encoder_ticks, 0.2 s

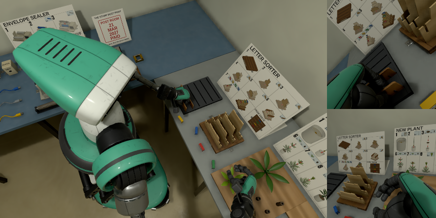R joints -16 46 42 116 94 -74 17, 406 -363 218, 5 71 -70, 100 -7 -1, 19, tips 15 30 124, 23 64 125, 6 64 125, -10 40 66, -21 40 60. L joints 38 39 -62 121 7 -84 61, 448 86 44, 8 9 -99, -100 7 -7, 0, tips 15 -40 124, 23 -54 125, 7 -55 125, -10 -40 64, -21 -40 57. Torso joints 244. Base. Camera 86 -406 1058, 21 44 -87, 89 -46 -2
1868,2572,2530,3370,3121,1210,2241,19,15,30,124,23,64,125,6,64,125,-10,40,66,-21,40,60,2485,2493,1347,3430,2133,1098,2742,0,15,-40,124,23,-54,125,7,-55,125,-10,-40,64,-21,-40,57,244,0,0,2048

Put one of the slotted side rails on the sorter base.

1868,2572,2530,3370,3121,1210,2240,18,15,30,124,23,64,125,6,63,125,-10,40,66,-21,39,59,2494,2492,1358,3446,2148,1077,2734,0,17,-61,116,22,-44,122,5,-46,120,-10,-40,61,-20,-41,55,244,0,0,2048
